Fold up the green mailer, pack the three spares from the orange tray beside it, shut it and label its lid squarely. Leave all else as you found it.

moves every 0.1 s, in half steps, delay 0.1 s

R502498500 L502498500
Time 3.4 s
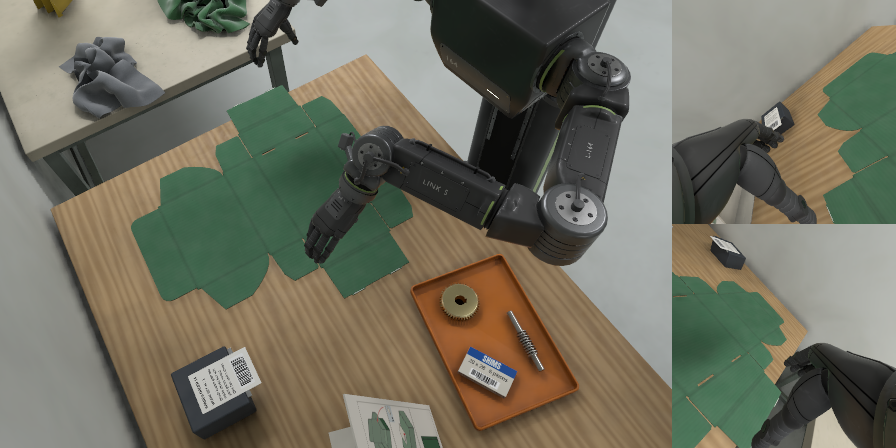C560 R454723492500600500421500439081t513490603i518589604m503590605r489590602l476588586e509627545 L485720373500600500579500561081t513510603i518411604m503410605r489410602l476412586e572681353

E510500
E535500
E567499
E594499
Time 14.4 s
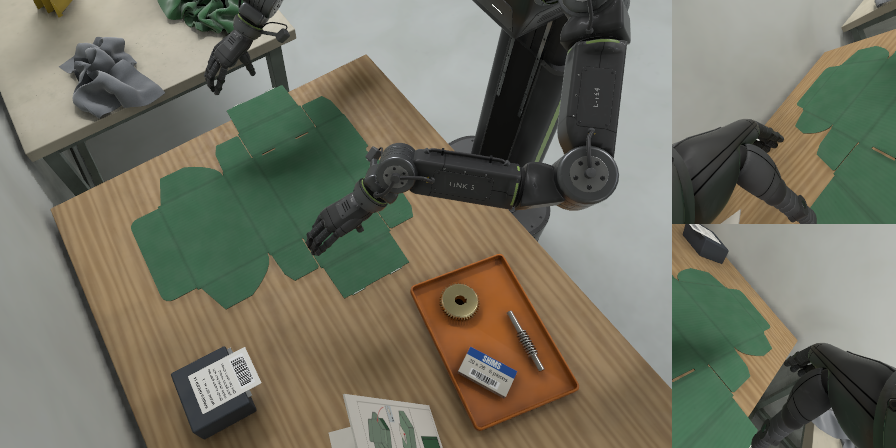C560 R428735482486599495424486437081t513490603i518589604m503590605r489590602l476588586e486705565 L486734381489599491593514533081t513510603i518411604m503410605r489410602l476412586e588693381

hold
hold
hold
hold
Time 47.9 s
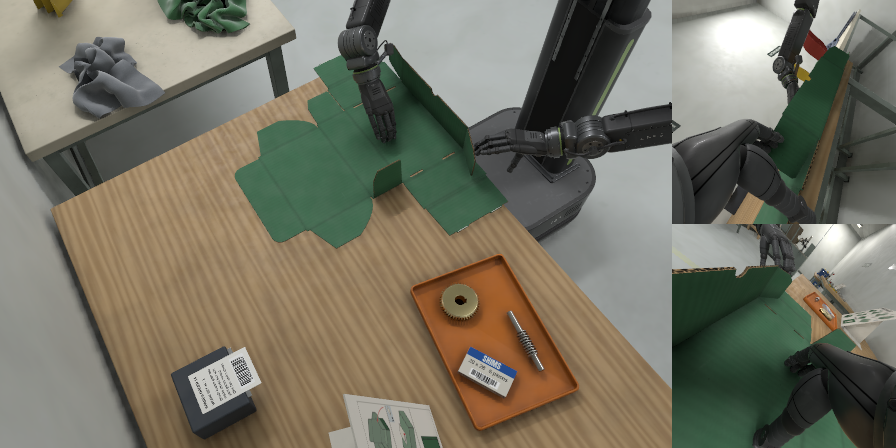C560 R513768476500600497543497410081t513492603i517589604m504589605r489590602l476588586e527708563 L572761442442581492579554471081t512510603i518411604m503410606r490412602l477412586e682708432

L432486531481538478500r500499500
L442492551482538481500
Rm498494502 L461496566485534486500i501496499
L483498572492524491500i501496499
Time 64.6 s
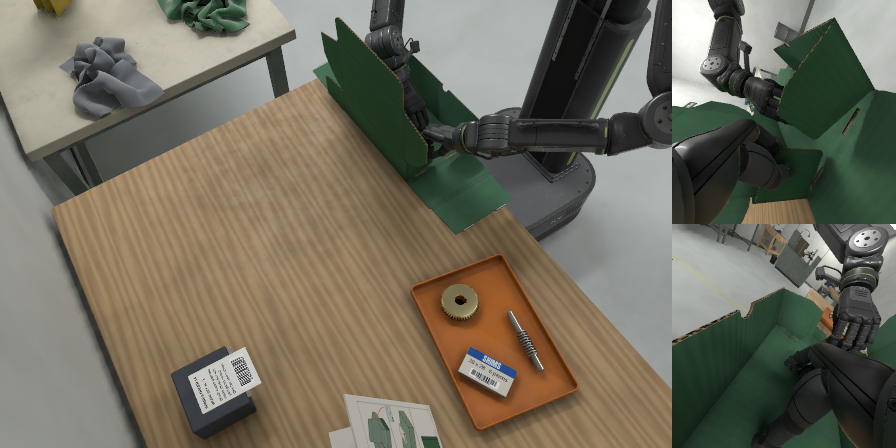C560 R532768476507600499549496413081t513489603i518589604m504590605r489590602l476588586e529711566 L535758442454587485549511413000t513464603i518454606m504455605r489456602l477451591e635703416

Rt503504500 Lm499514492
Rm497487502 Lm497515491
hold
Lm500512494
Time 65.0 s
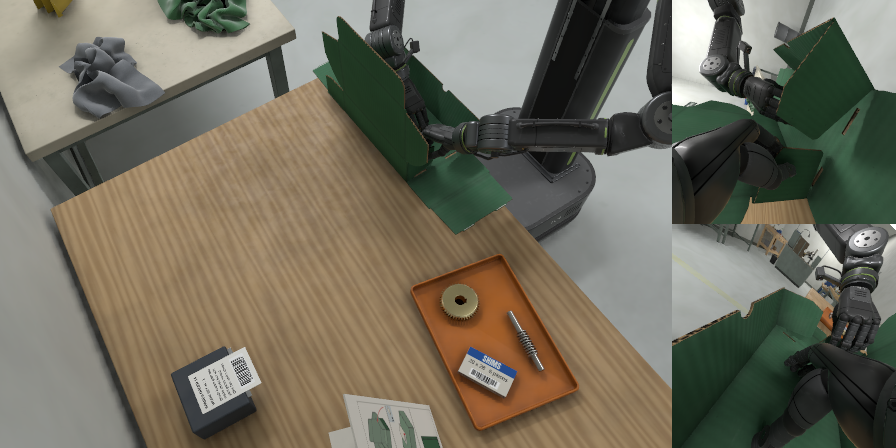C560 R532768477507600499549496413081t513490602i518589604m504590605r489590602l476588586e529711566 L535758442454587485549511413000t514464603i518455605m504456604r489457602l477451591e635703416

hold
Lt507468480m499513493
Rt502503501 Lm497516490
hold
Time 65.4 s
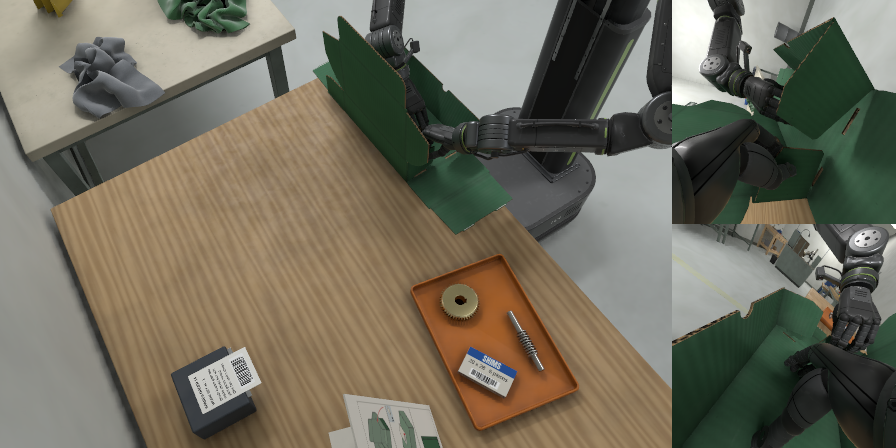C560 R532768476507600500549496413081t514490602i518589604m504590605r489590602l476588586e529711566 L535758442454587485549511413000t514464603i518455605m507456605r489457602l477451591e635703416

Rt501503501 Lm499513492
Rm497487502 Lm500511494
hold
Lm500513492
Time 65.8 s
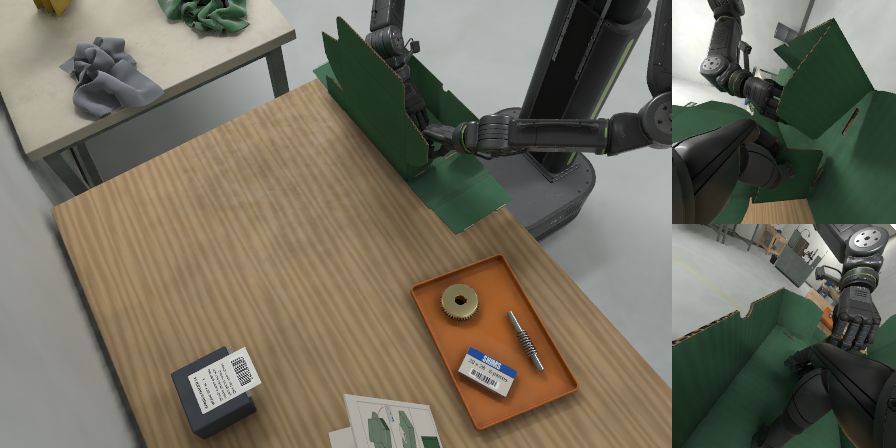C560 R532768476507600499549496413081t514490602i518589604m503590605r489590602l476588586e529711566 L535758442454587485549511413000t513464603i518455605m505456605r489457602l477451591e635703416

hold
Rt501503500
R495520504 Lm502509495
Lm503508496
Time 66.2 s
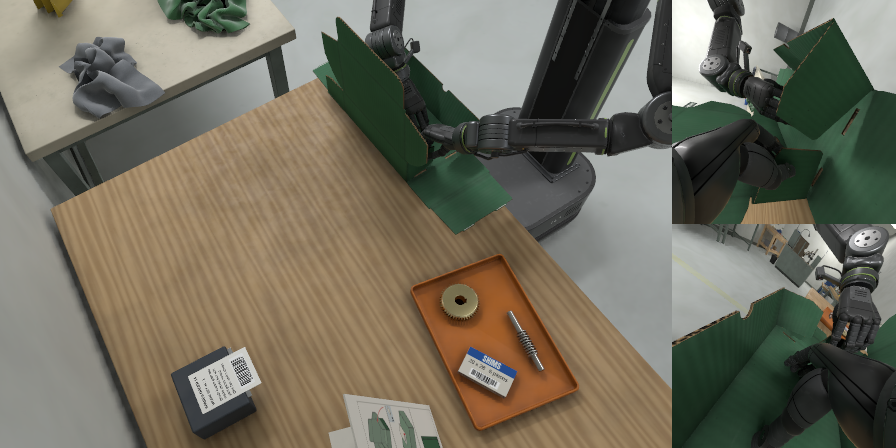C560 R532768476507600500549496413081t513490602i518589604m503590605r489590602l476588586e529711566 L535758442454587485549511413000t513464603i518455605m501456605r489457602l477451591e635703416

hold
Rt500503501 Lm502510494
Lt507469481m501512493r501508496
Lm500513492
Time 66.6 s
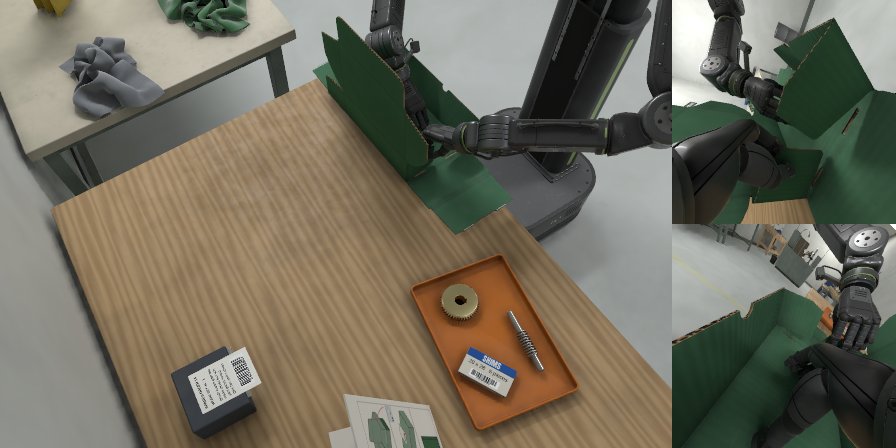C560 R532768476507600499549496413081t514490602i518589604m503590605r489590602l476588586e529711566 L535758442454587485549511413000t513464603i518455605m505455605r489456603l477451591e635703416

hold
Lm503509496r502508496
Rt499504500
Lt507469481m502510495
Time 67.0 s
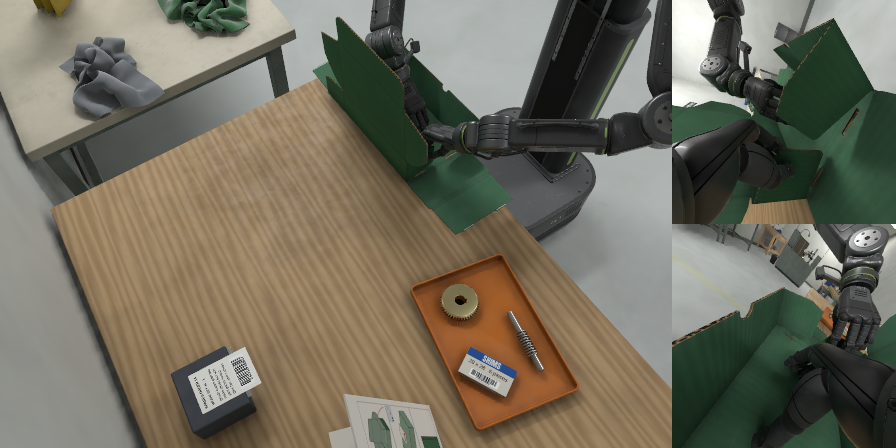C560 R532768476507600500549496413081t513490602i518589604m503590605r489590602l476588586e529711566 L535758442454587485549511413000t513464603i518455605m502456605r488457602l477451591e635703416

Li498526484m500513492
hold
hold
R495492504m497486503 L498512499496498505500
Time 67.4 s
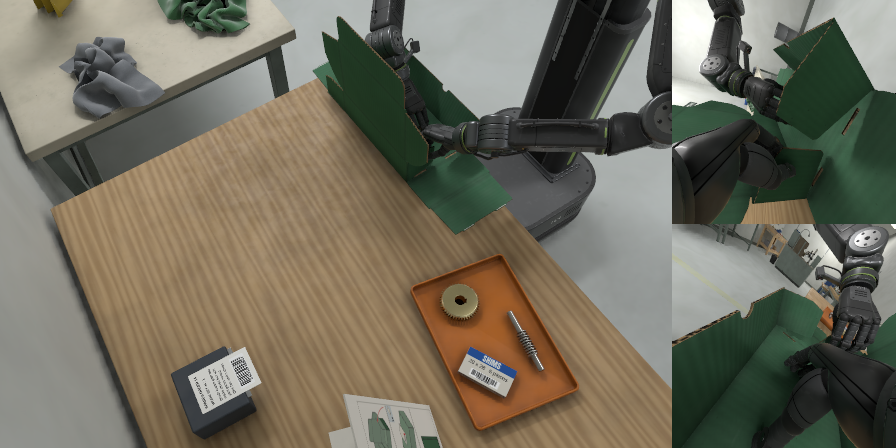C560 R532768476507600500549496413081t513490602i518589604m503590605r489590602l476588586e529711566 L535758442454587485549511413000t513464603i518455605m505456605r489457602l477451591e635703416

R492468507506504499500 L503514500493498512500
R490448513505508496500t499501501 L508514503492500514500
R492440521503514490500t500497501m500501499 L512512507493502512500
R492442534502524484500m501510498 L520508510
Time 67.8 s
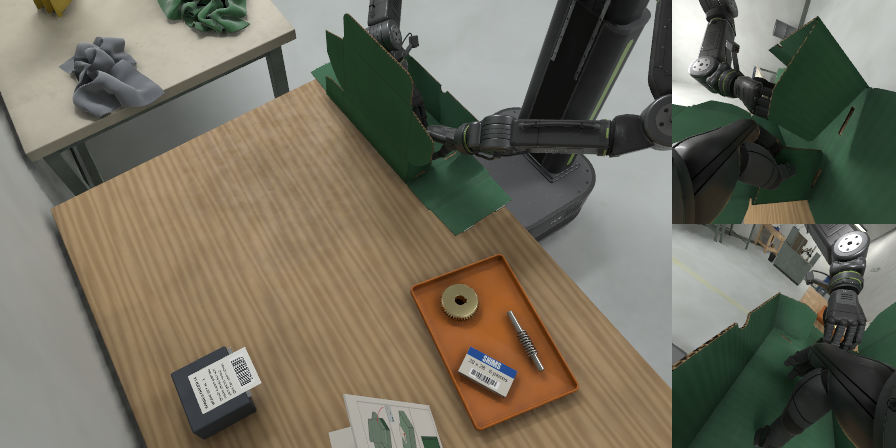C560 R530765477508600501548497412078t513493602i518589604m501578608r489590602l476588586e527709568 L535759442450584482548511413000t514464603i518455605m505456605r489457602l477451591e637704417

R489452544501532478500t500497500m501511498 L525508514498504503500
R486460552502536474500m502508498e494486565 L525508516
R485468554500538473500e498486569 L524508515500504500500
R485474554502540471500 L524508515500504500500
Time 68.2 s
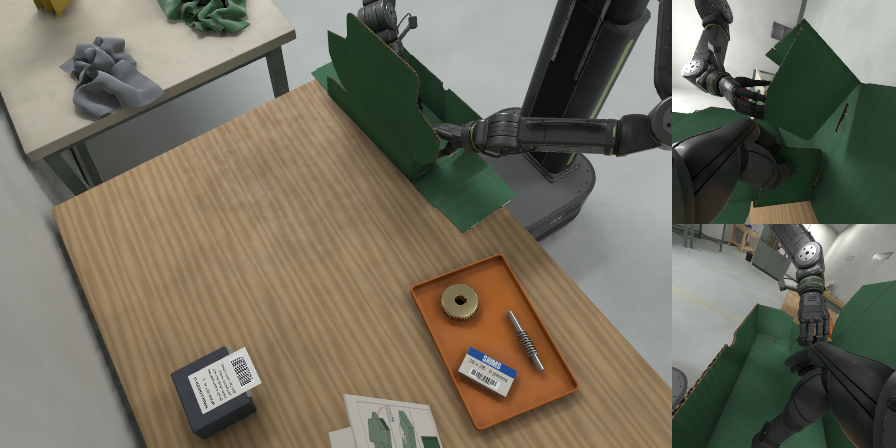C560 R529755484520598500530494405081t512489603i518589604m502589605r489590602l476588586e526707576 L538759443446582481546510412000t513464603i518455605m505456605r489458602l477451591e640704416

R485478554502540471500 L525508514501506498500t505469482m499513492
R485480554500540473500 L520510513
R486484555500540473500 L516512509
R484484555500540473500 L511512506
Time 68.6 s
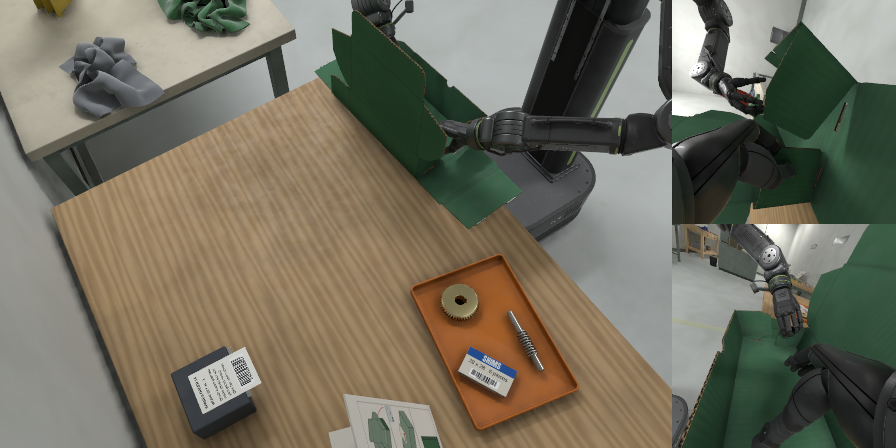C560 R526751493534594494507491401081t512489603i518589604m503590605r489590602l476588586e526705588 L541759445446582483544511411000t513464604i517455605m504456604r489458602l477451591e643703416

R482484557502540471500 Lt506468481m500512493
R482484557503540472500
R481484558502540474500
R478484559502542474500 Lt506469481m501510494
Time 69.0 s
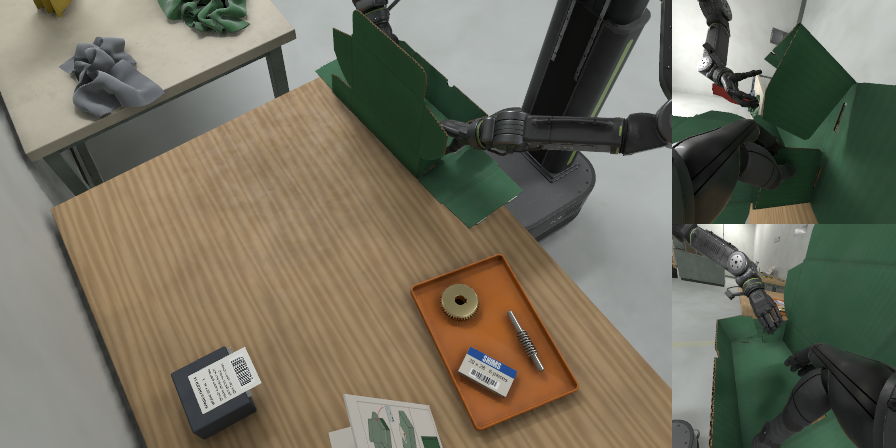C560 R524749502546588486483493402081t512489603i518589604m503590605r489590602l476588586e529702599 L542759445445582483544511411000t513464604i517455605m503456604r489458602l477451591e643703416

R474484561504542475500
R469482562504542475500
R465482564505542476500
R458484566507542478500
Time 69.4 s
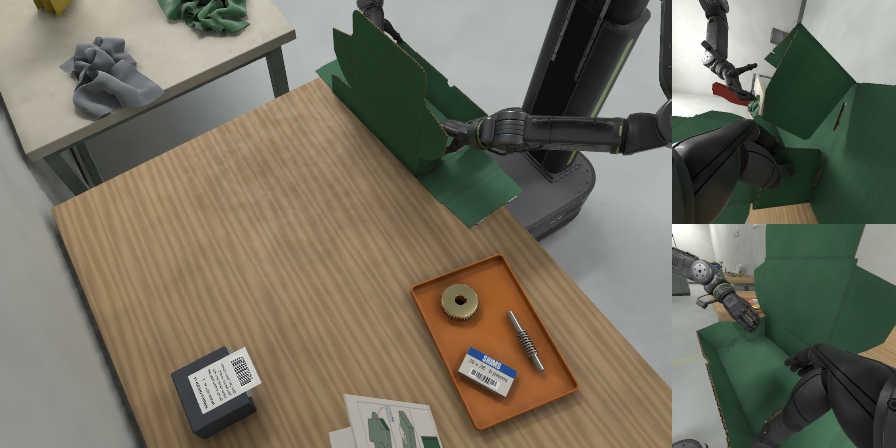C560 R520746510552582476462498407081t512489603i518589604m503590605r489590602l476588586e532698610 L542759445445582483544511411000t513464603i517455605m503456605r489458602l477451591e643703416

R450484567510544480500
R442488564512544481500
R434492558513542480500
R426502542511542478500
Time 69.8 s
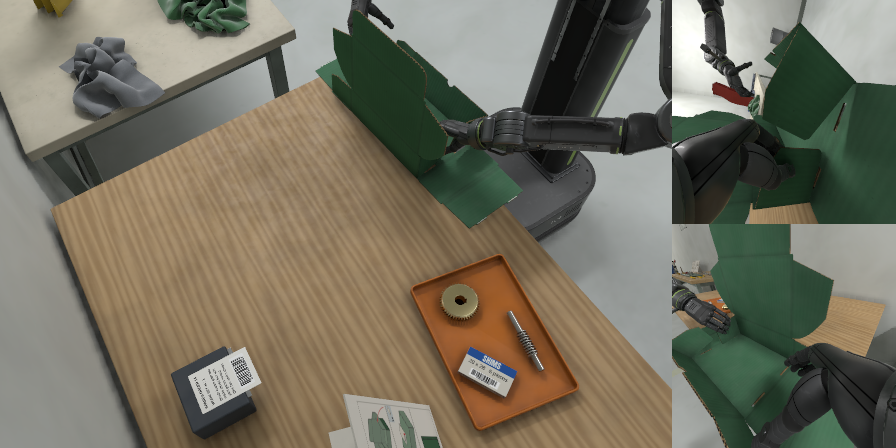C560 R511743521555576466439509422081t512489603i518589604m503590605r489590602l476588586e534691618 L542759445445582483544511411000t513464603i517455605m503456605r489458602l477451591e643703416

R421512526511540478500
R417524500509540474500e478518463 Lt506469482i498527483
R413534482508538473500e469530444
R419538472508534473500
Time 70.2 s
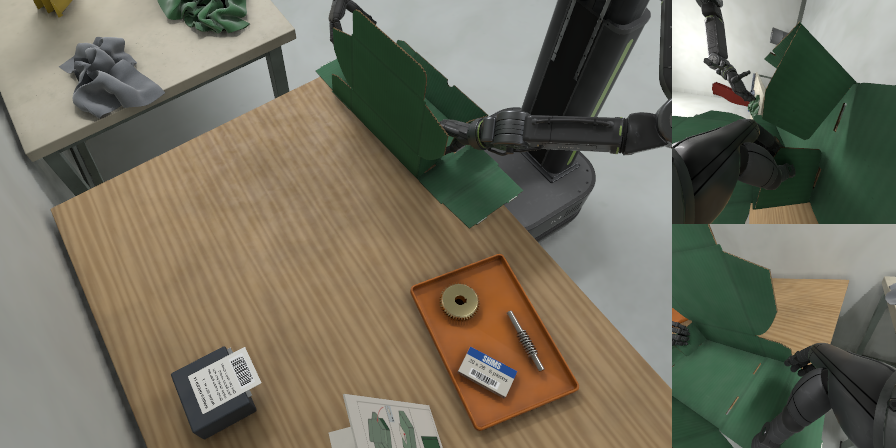C560 R498746525557571458425523438081t512489603i518589604m503590605r489590602l476588586e534690617 L542759446445582483544511411000t513464604i517455605m503456605r489458602l477451591e643703416

R431536468507528478500
R455524476505520486500
R478514486
hold
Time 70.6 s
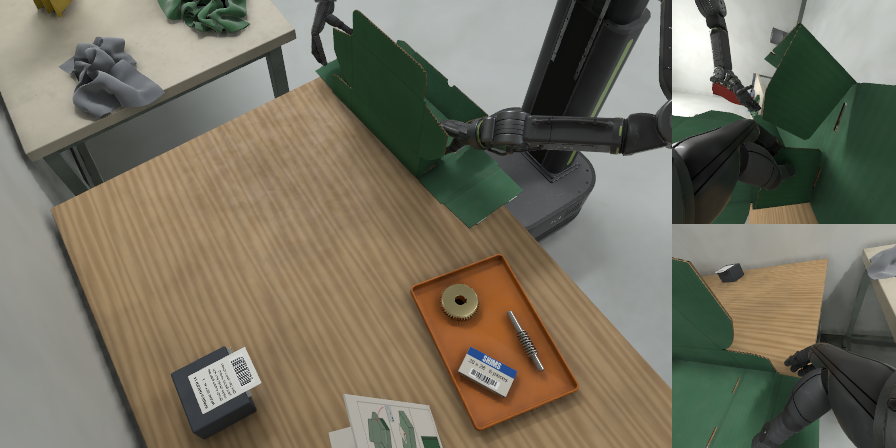C560 R487751520558565451420534450081t512489603i518589604m503590605r489590602l476588586e529695608 L542759445445582483544511411000t513464604i517455605m503456605r489458602l477451591e643703416

hold
hold
hold
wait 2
R501498498
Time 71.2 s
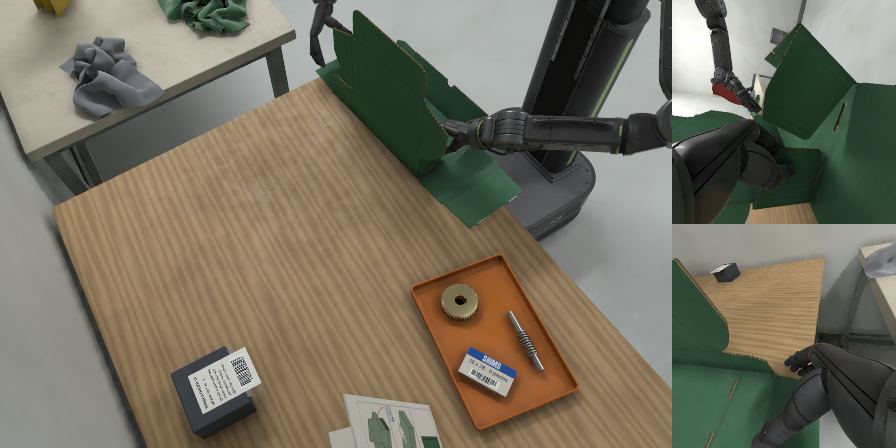C560 R486751520558565451420534452081t512489603i518589604m503590605r489590602l476588586e529696607 L542759445445582483544511411000t513464604i517455605m503456605r489458602l477451591e643703416

hold
hold
hold
hold
hold
hold
R503500500
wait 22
R490498473500494500500
R481498448500488500500
R488498433500488500500
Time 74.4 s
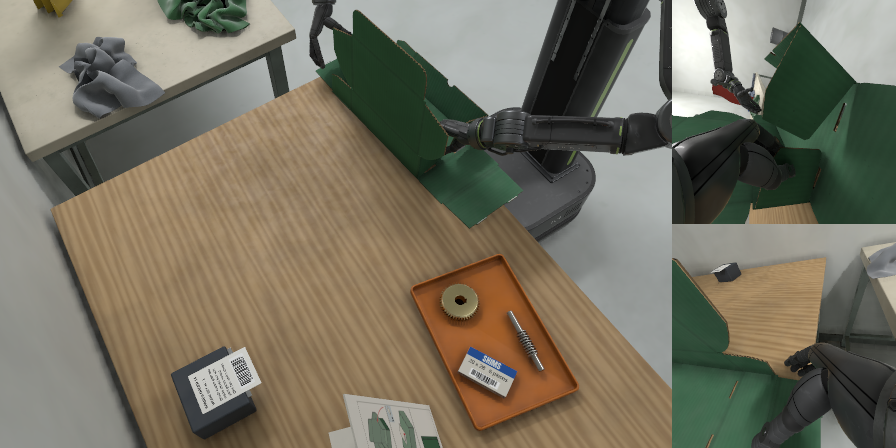C560 R486751518558565452420535450081t512489603i518589604m503590605r489590602l476588586e528696606 L542759446445582483544511411000t513464604i517455605m503456605r489458602l477451591e643703416

R505500434500490500500 L506512502
R526500442
R541498456497498500500
R554500485492498497500
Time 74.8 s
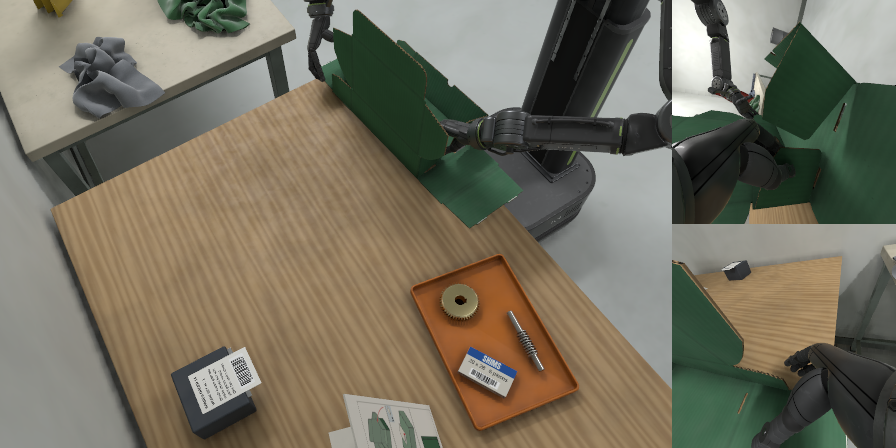C560 R487751508561565455423535446081t512489603i518589604m503590605r489590602l476588586e525699596 L542759446445582483544511411000t513464604i517455605m503456605r489458602l477451591e643703416

R564502515489496494500
R576502529487490498500
R590504527486482505500
R596504505489476514500
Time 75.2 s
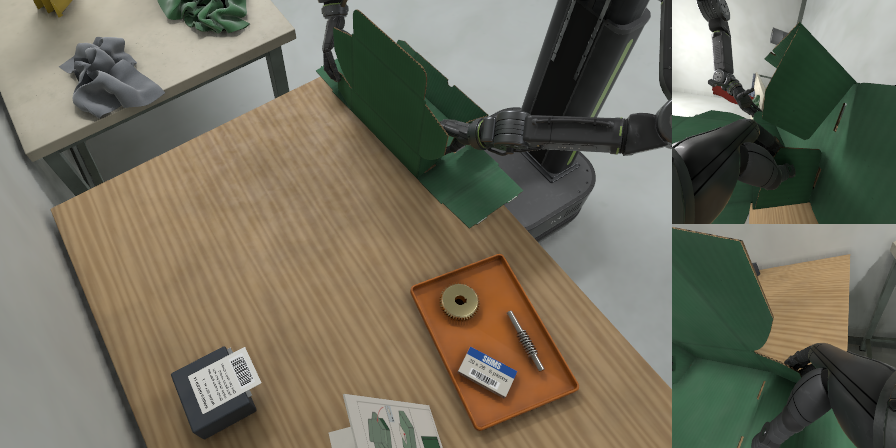C560 R497752509563562453425532442081t512489603i518590604m503590605r489590602l476588586e528700602 L542759446445582483544511411000t513464604i517455605m503456605r489458602l477451591e643703416

R594506481493472522500
R584508451496476529500m500499501e500506493
R570510427496482532500i501497501
R550510413496494532500i502496501 L500512500
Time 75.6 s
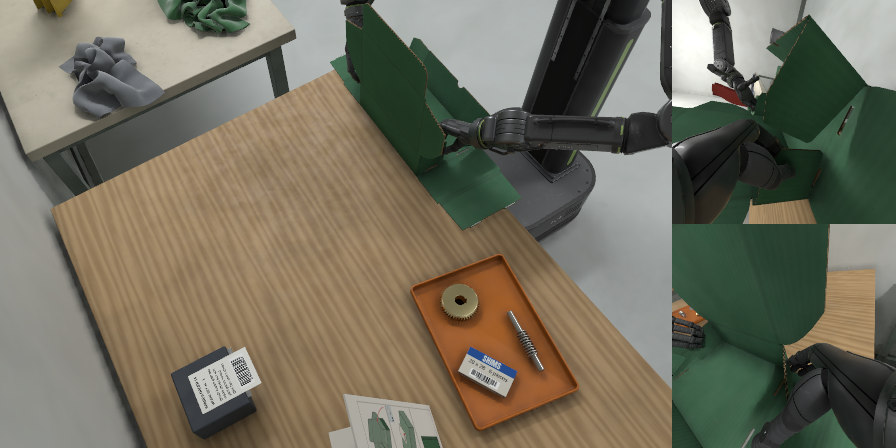C560 R511753506560568459430520431081t512489603i515591603m503590605r489590602l476588586e531700607 L542759446446582483544510411000t512465604i518455605m503456605r489457602l477451591e644703416

R537508408494504531500i503496502
R525508414494512525500i506496502 Lt503467480i498528483m501507496r500500501
R518508423492514517500i509495503 Lt502461474i499520489r500499501
R515506444493510510500i512493504 L501510508502504501500
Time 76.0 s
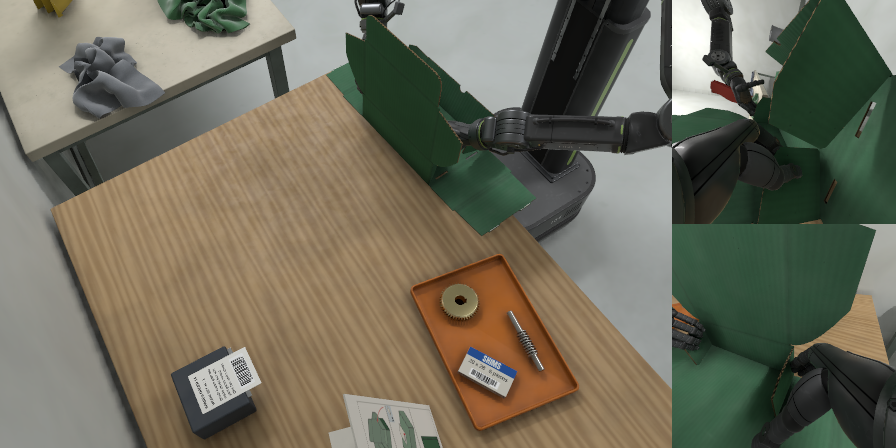C560 R514754495546576455425506435081t512489603i508593601m500591605r489590602l476588586e531704601 L542759445447583481545509411000t519470605i517458604m505463601r490463600l477451591e644703416

Ri514491505
Ri515489505m502498500
Ri516487506
Ri517485506
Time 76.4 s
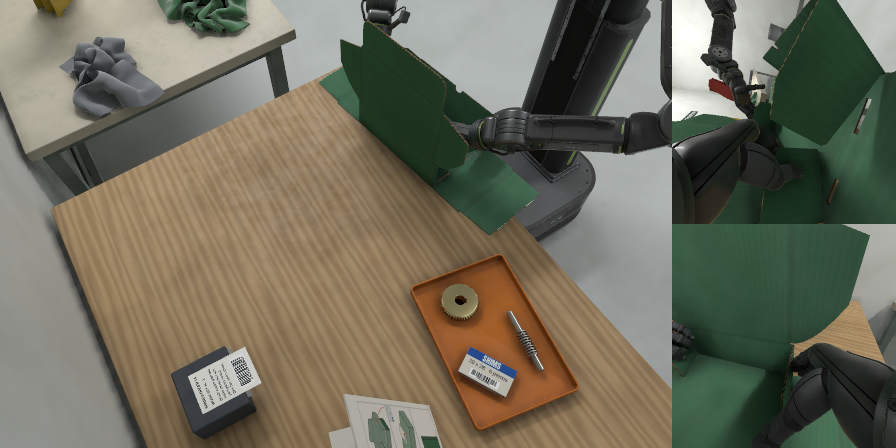C560 R514755491540577450420502440081t512489603i508596600m500592605r489590602l476588586e533709598 L543759444448583480546508412000t521470605i517459603m505464600r490463600l477451591e644703415

Ri518483507
R511500488500486493500i518482507 L500508513506504502500
R498498496503480482500i519480507 L502506507507502498500
R482494504504474471500i519480507 L504502498510500493500
R470492510506472465500i517480506m502500500 L506498492512498491500
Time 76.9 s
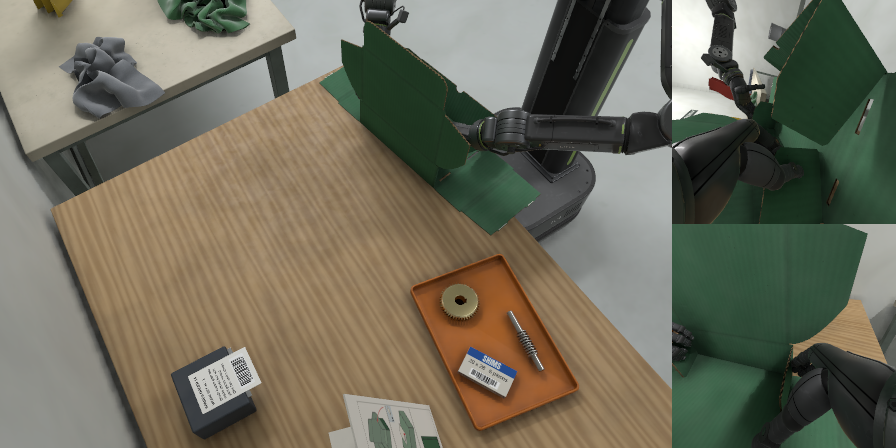C560 R513755491543576451421505439081t512489603i511593602m501590605r489590602l476588586e532708598 L543759444449584481547508412000t521470605i517459603m505464600r490463600l477451591e644702415

R472488517504472465500i513482504 L507494490510496493500
R485486526503476470500i508489501 L512494491508494496500
R500488537501484478500i503499500 L517494490506492499500t499463476i499521489r500501500
R513492542i501505499 L524496488503490502500t499465477i499523488m499505497
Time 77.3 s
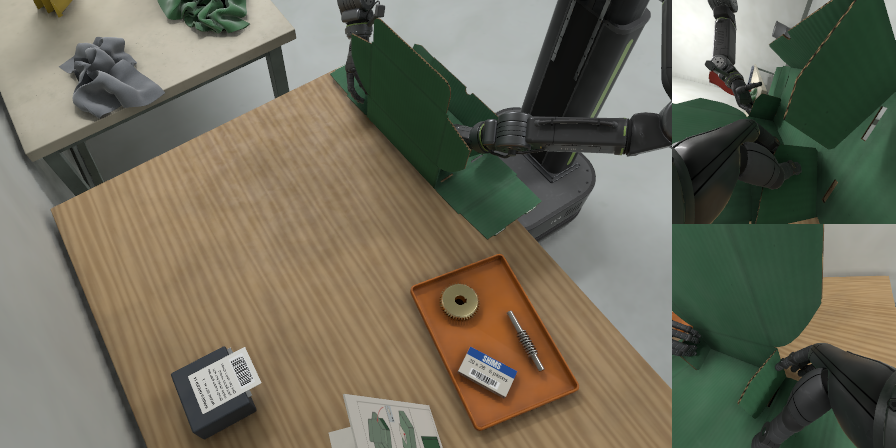C560 R509753494562568460432520430080t512489603i527572608m503590605r489590602l476588586e527703595 L544758442455588483550509414000t521465604i517456604m505462601r490463600l477451591e644701415

R518496539i499508498 L525498486502490501500t499466478i499524487m499507496
R520498530i496510498 L524500485502492501500m499509494r500501500
R518498516500498500500i492511498 L517500488502494501500
R520500503500496503500i492508498 L510502493
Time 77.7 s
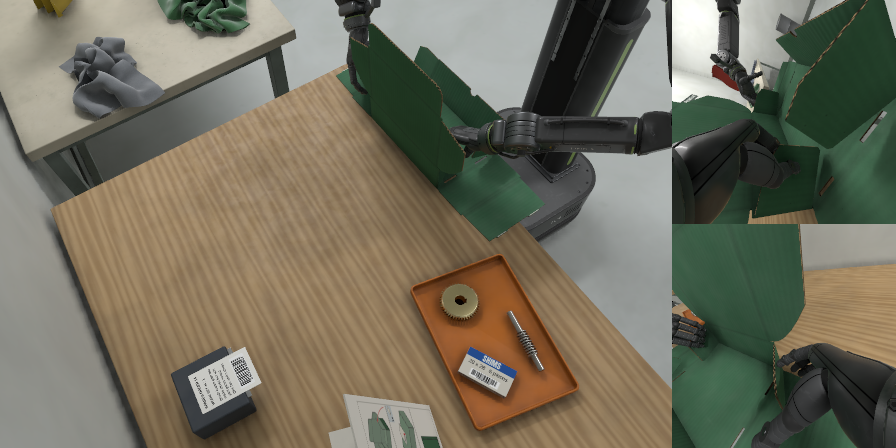C560 R512752500566565462436524427081t512489603i527581606m503590605r489590602l476588586e528702600 L548758439456588482555510417000t520465604i517456605m503460603r490463601l477451591e648700414

R520502493500494507500i494504499 Li499524486m501510494r501503499
R524502485498492509500
R524502481499490512500i498501499
R524502475499490512500e492500484
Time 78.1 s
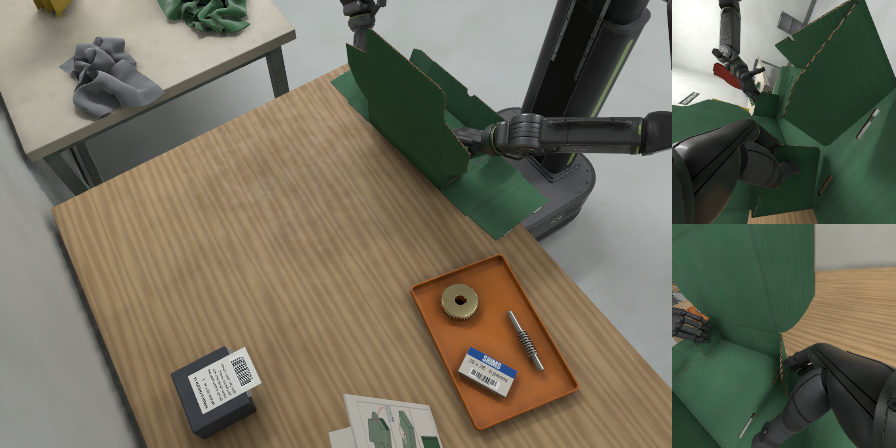C560 R515753500566566464437522426081t512489603i518589604m503590605r489590602l476588586e529702600 L549758439456588481556511418000t520465604i517456605m504460603r490463601l477451591e649699414

R521500476500492510500 Lt500466478m500511493
R516500479498492509500i500503499 L502506501
R511500486
Ri500504498 L503506502
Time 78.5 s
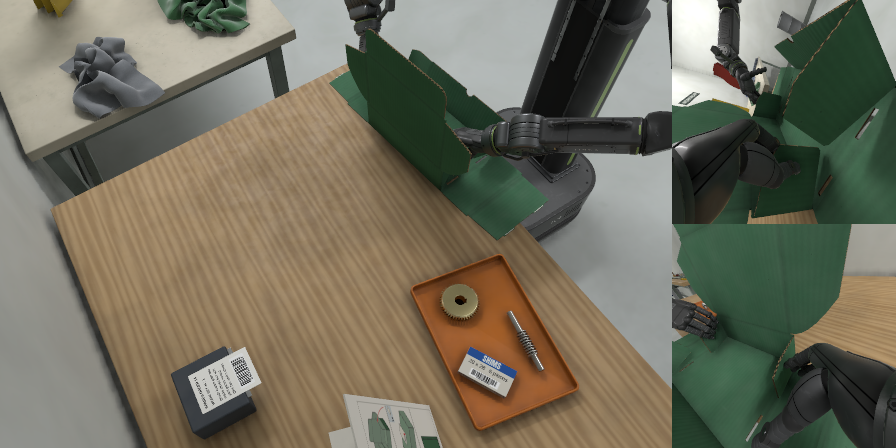C560 R517753497564570467439518423081t512489603i517586605m503590605r489590602l476588586e528702598 L549758439456588481556511418000t520465604i517456605m504460603r491464601l477451591e649699414

Ri501503499
hold
hold
R512498494500502500500
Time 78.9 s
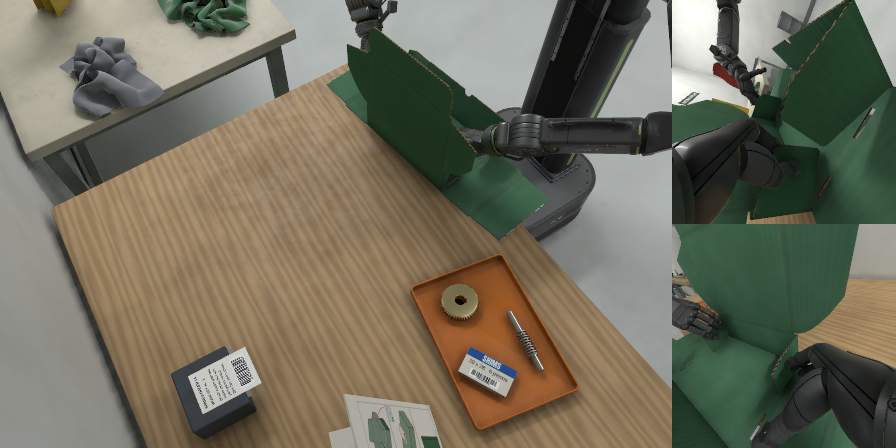C560 R518753495563571467440517421081t512489603i517590604m503590605r489590602l476588586e528702597 L549759439456588481556511418000t520465604i517456605m504460602r491464600l477451591e649699414

R521498488i502501499 L502504501t501466479m500511493r500500499
R529500482500502503500i502500500
R531500476499502504500 L502506501
R528502469498504509500 L502508501
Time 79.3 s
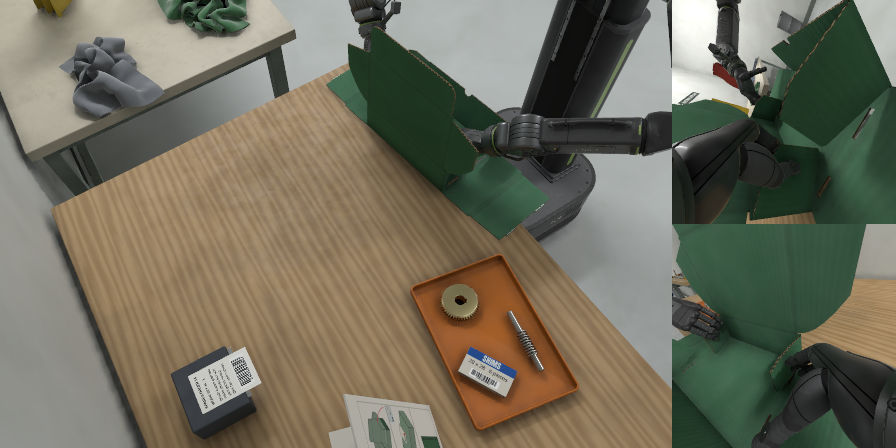C560 R520753494562571467439517422081t512489603i517590604m503590605r489590602l476588586e528702597 L549759439456588481556511418000t520465604i517456605m504461602r491464600l477451591e650699414

R525502464497504510500 L500510500t501466479i499524485m500510492r500499501
R520502460496506512500 L500510500t501467479r499500500
R515504456495510514500
R511504456495514514500
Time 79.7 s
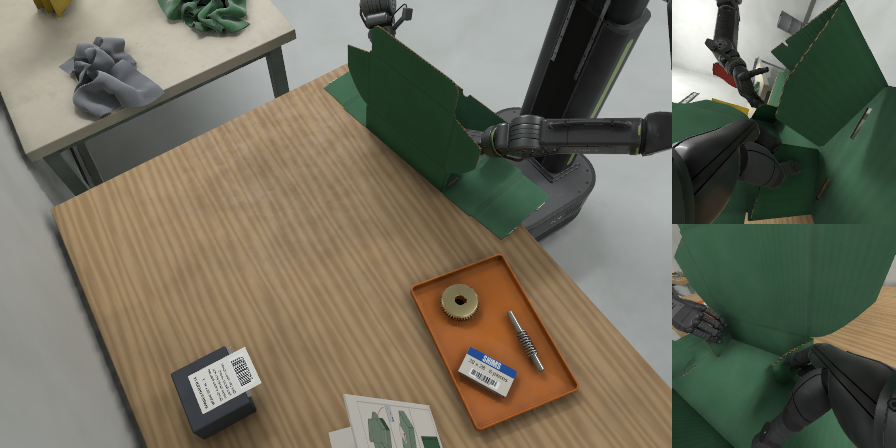C560 R524754488558573465437513424081t512489603i518589604m503590605r489590602l476588586e528704594 L549759439456588481556511418000t520465604i517457605m504461601r490464600l477451591e649700414

R507504458493518512500 Li499523486m500510494r501501500
R506504459493518512500
R503504462494518511500
R502502474 L502508501
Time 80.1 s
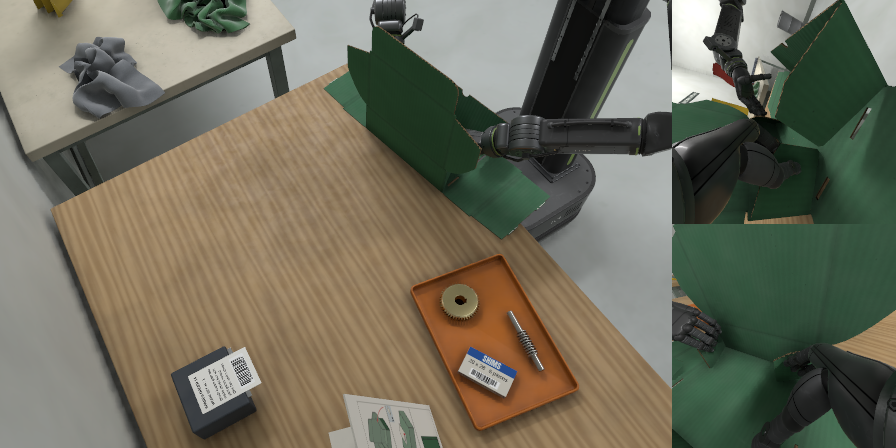C560 R525755481549576458430506429081t512489603i518588604m503590605r489590602l476588586e530709590 L549759439456588481556511418000t520465604i517457605m504461601r491465600l477451591e649700414

R501500486498508503500
hold
Ri500503498
hold
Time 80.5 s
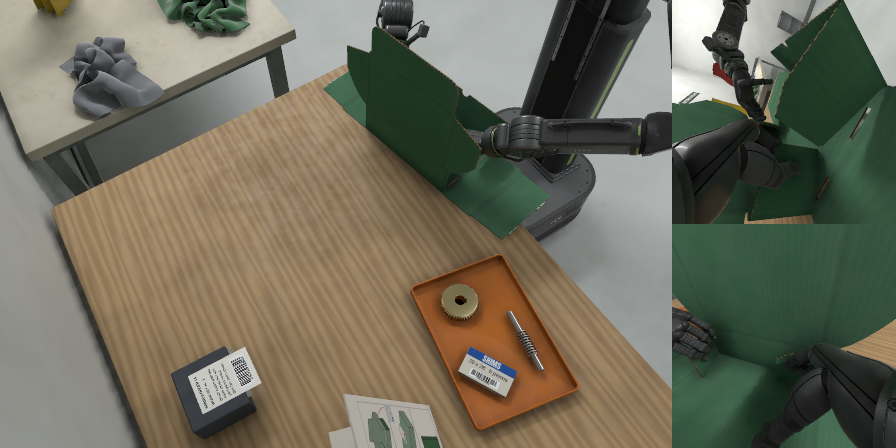C560 R525755478545577454426503433081t512489603i518589604m503590605r489590602l476588586e532713588 L549759439456588481556511418000t520465604i517457605m504461601r491465600l477451591e649700414

hold
Ri499502499
Lt501467480i499524485m500510493l500501500
Ri500502499m501500500
Ri500502499
hold
Rm501501501
hold
R500498510501492498500
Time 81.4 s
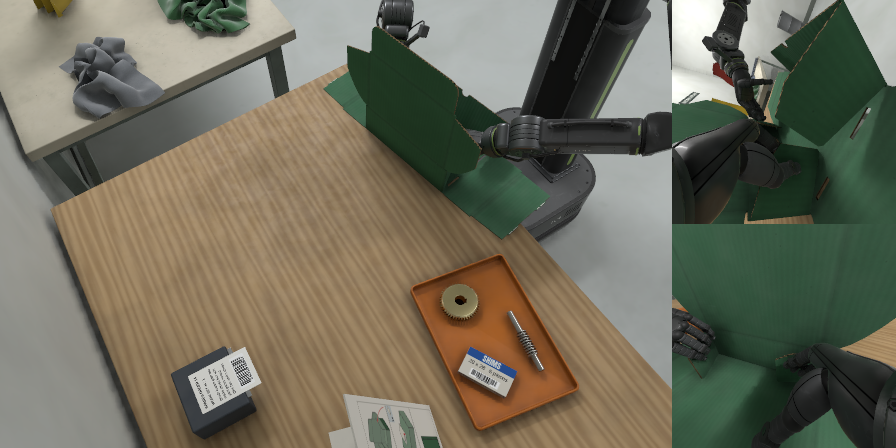C560 R525755478544577453426502433081t512489603i517586605m504590606r489590602l476588586e533713588 L549759439456588481556511418000t520465604i517457604m504461601r491465600l477452591e649700414

R496496522505480494500
R489494542508474486500
R480492560510472480500m500501499
R472492571506478475500
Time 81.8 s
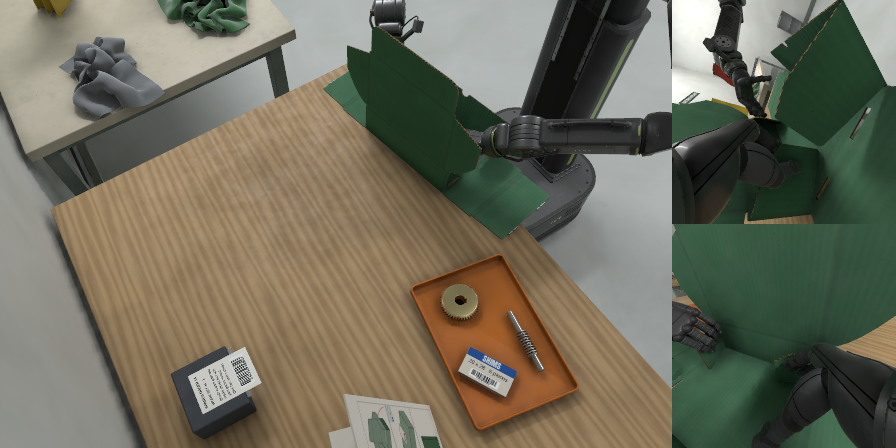C560 R525755482552576460433507426081t512489603i517585605m504590606r489590602l476588586e529709589 L549759439456588481556511418000t520465604i517457604m504461601r491465600l477452591e649700414

R462494577502484471500i501505498m499500499
R451500568491488468500
R439508554481486468500i500504499
R431514528478486473500i500503499
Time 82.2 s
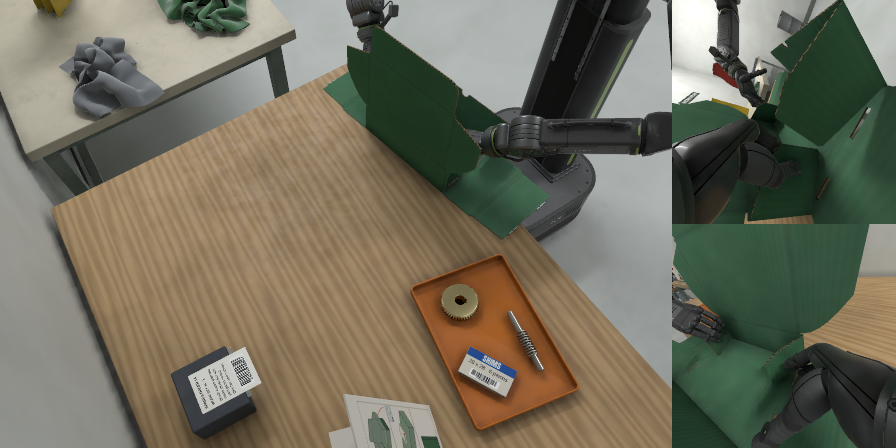C560 R519754494567567466442518420081t512489603i518587605m503590605r489590602l476588586e527703595 L549759439456588481556511418000t520465604i517457604m504461601r491465600l477452591e649700414

R429518502476488479500
R428520469481490486500 Li499525484m500511492
R433522442
R457518428
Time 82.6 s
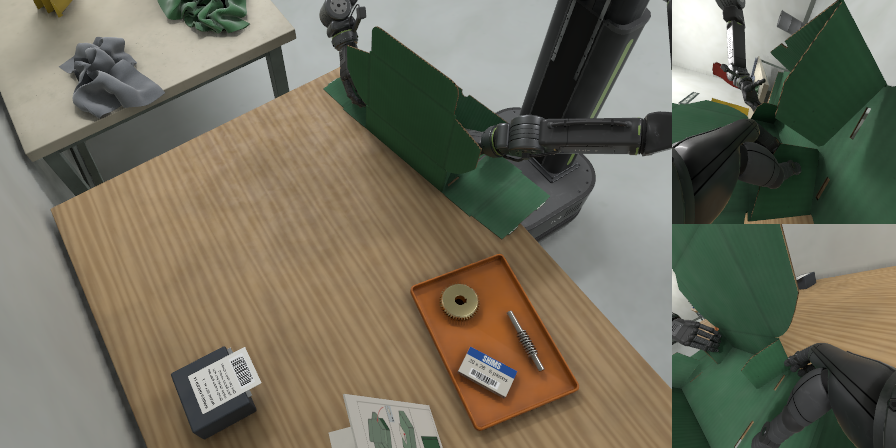C560 R507757493576554464450514415081t512489603i518589604m503590605r489590602l476588586e529708587 L549759439456588481556511418000t520465604i517457604m504461601r491465600l477452591e649700414

R488512426
R514506438500502503500
R529502452e501502478
R529500474500506503500 L498508503
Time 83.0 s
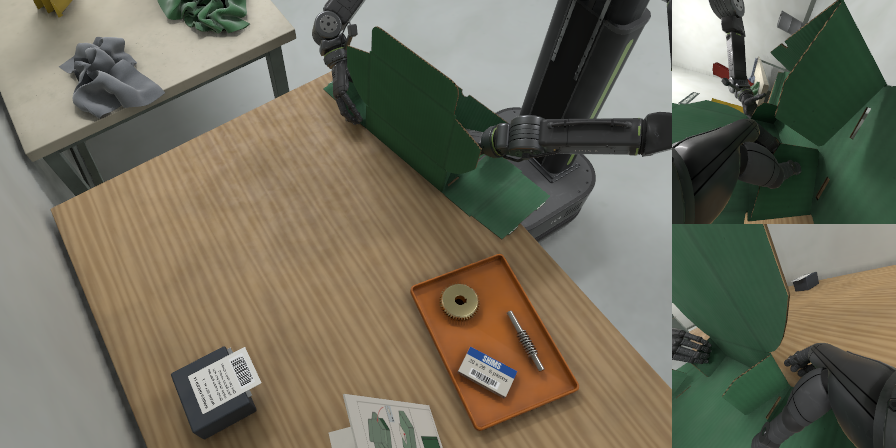C560 R504759483577552464451514414081t512489603i518589604m503590605r489590602l476588586e528710572 L549759439456588481556511418000t521465604i517457604m504461601r491465600l477452591e649700414

R525500496502508501500 L492508507
R518500516500510500500 L486508512e483506502
R512500527500512500500 L481508516
R510500530500512500500 L480508517
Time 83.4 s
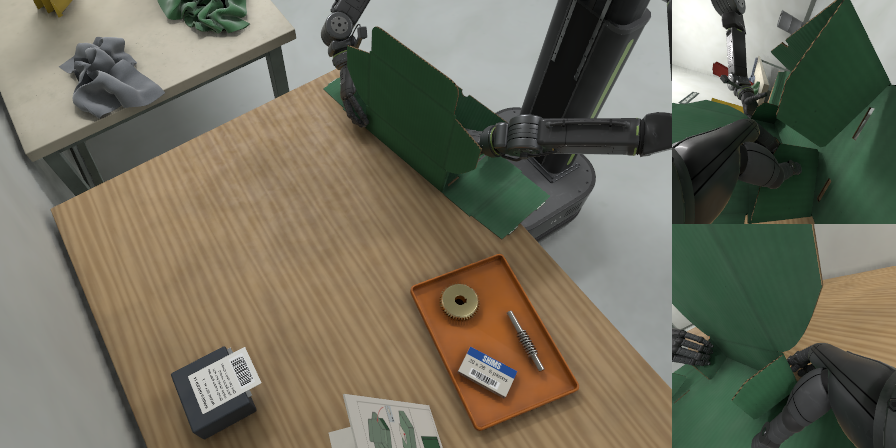C560 R508759481575553461447513416081t512489603i518589604m503590605r489590602l476588586e528711575 L548759439456588481556511418000t521466604i517457604m504462600r491465600l477452591e648700414

R509498532500512500500 L480508520
R510500533498512499500 L480508520
R512500531498512499500 L480508517m500508494
R512500531500512500500 L478508519
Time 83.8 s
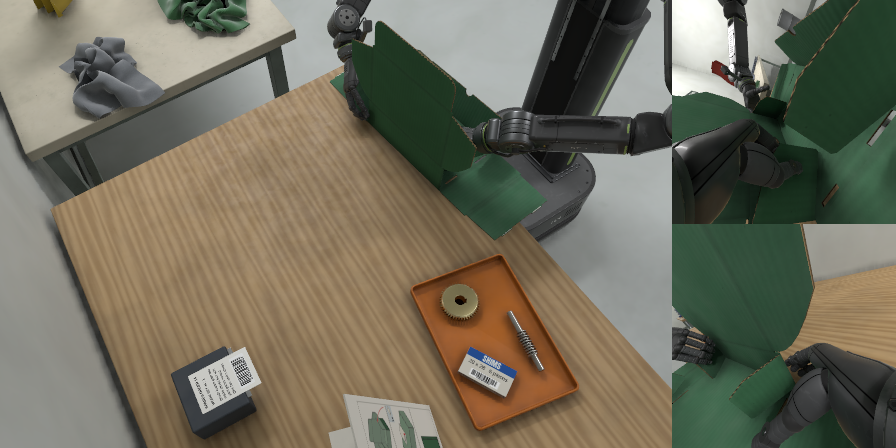C560 R510759486572553455441513421081t512489603i518589604m503590605r489590602l476588586e530711583 L545759441456588481556510418000t523466604i517458604m504464599r491465600l477452591e645701415

R510500530500510500500 L480508517
R508500523500508500500 L485508516
hold
Lt497467481m500506496
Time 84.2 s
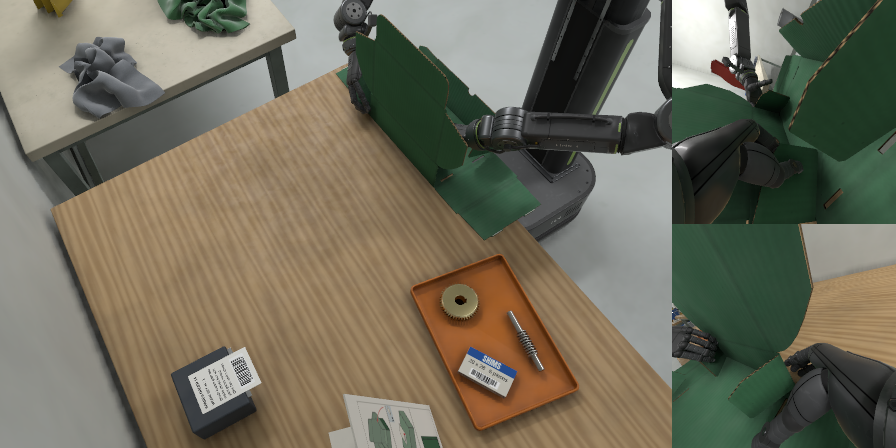C560 R511759490569554452437513424081t512489603i518589604m503590605r489590602l476588586e531710590 L542759443457588481556510418000t523466604i517458604m504464599r491465600l477452591e642703416

hold
L499508504
hold
hold
hold
R500500503
hold
hold
hold
Lt496467480i499524484
hold
hold
hold
Lt495467481m500505496
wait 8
Lt494467481i499525484m500505497
hold
hold
hold
hold
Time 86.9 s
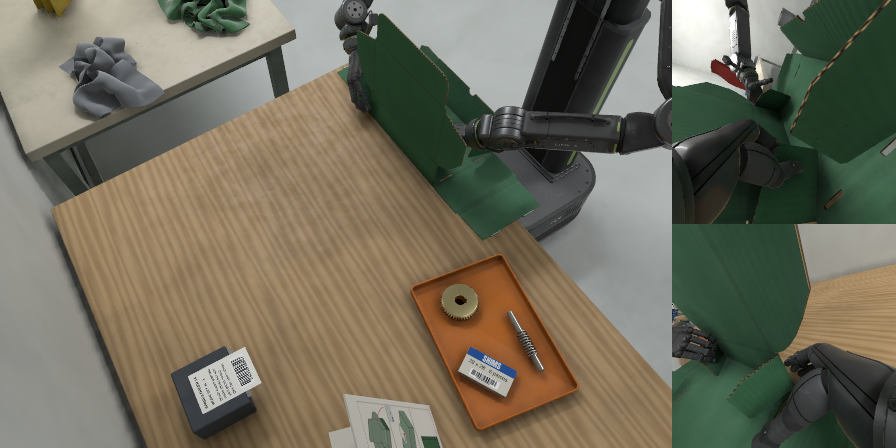C560 R511759491569553451436513424081t512489603i518589604m503590605r489590602l476588586e531710591 L542759444457588481557510418000t523466604i517459604m504465599r491465600l477452591e642703416

hold
hold
hold
hold
Lt493467480i499525483
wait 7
R485494516 L500504500503502500500
R472490534500498500500 L501502498504502495500
R469482554 L502498497505502494500t492466480m500504497
R478474566499498502500 L502496497505502494500
R499468574496500512500 L508498496505502496500
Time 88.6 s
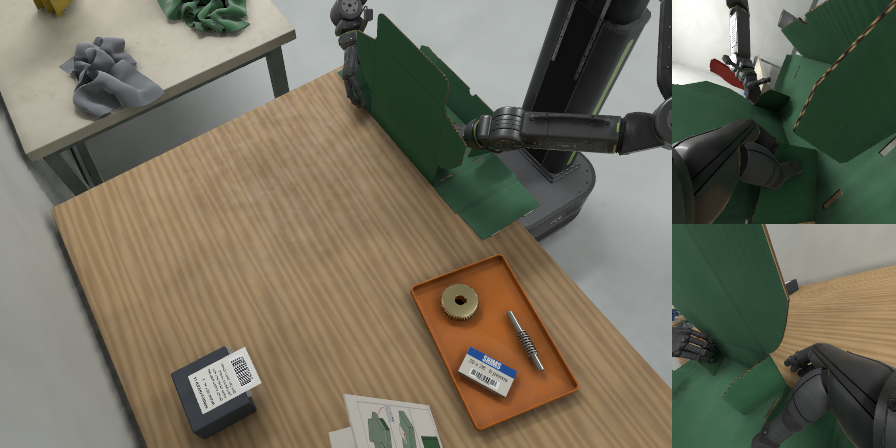C560 R508758495569553452436513424081t512489603i518589604m503590605r489590602l476588586e531709593 L542759444459590483557510418000t522466604i517458604m504464600r491465600l477452591e641703415

R520464580490500523500e523466592 L514498495504504498500
R539464582488502533500 L520500493
R548464579486504539500 L523500492502506501500t494467481m500506496
R555468574485504544500 L524500491502506501500
